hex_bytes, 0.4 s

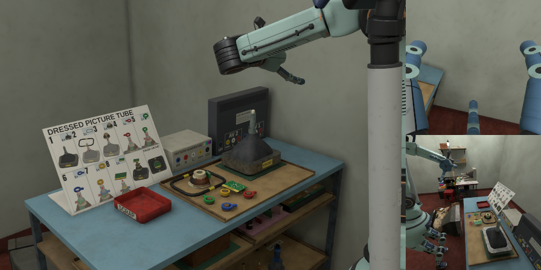R 254 192 1173, 75 8 66, 66 9 -75, 142, tips 0 -82 147, 71 41 147, -71 41 147. Base. Camera 722, 0 35 94, 100 0 0

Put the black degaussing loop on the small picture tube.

8008008008008008000008008008008008008008008008008B16AD800
